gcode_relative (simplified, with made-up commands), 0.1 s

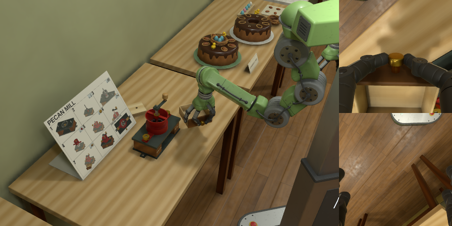R 341 -186 1082, 0 0 -100, 0 100 0, 126, tips 18 -74 147, 18 74 147, -18 74 147, -18 -74 147. L 284 435 965, 11 1 -99, -14 99 0, 16, tips 18 16 147, 18 -16 147, -18 -66 148, -18 66 147. Base. Camera -929 876 2078, 74 -18 -64, -23 -97 1

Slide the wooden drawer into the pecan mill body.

T2 G91 G1 X-11.9 Y3.0 Z-8.3 A0.0 B0.2 C6.2 S1.1
